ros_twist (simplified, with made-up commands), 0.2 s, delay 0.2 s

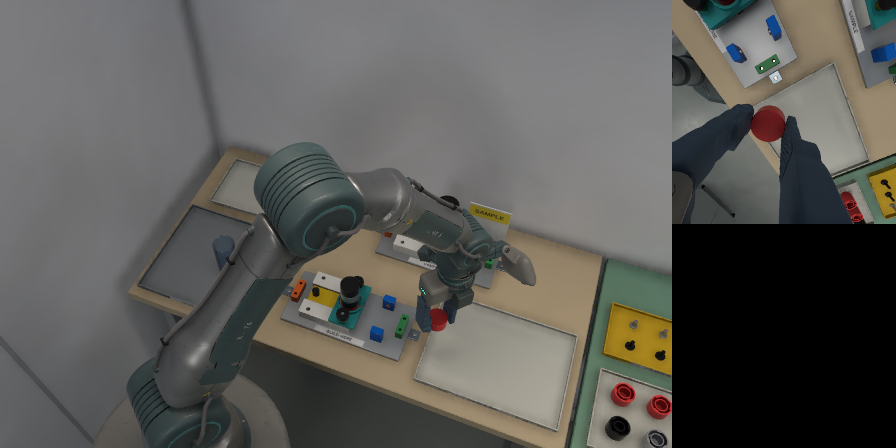R 485 -235 142, 0 -1 -100, 82 -57 0, 38. Base. Camera -148 -421 1261, 50 35 -79, 55 -84 -2

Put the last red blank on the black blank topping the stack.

twist: {linear: {x: -0.014, y: 0.263, z: 0.030}, angular: {x: 0.00, y: 0.00, z: 0.00}}
gripper: {position: 0.000}
cmd_vel: {linear: {x: 0.000, y: 0.000}, angular: {z: 0.00}}
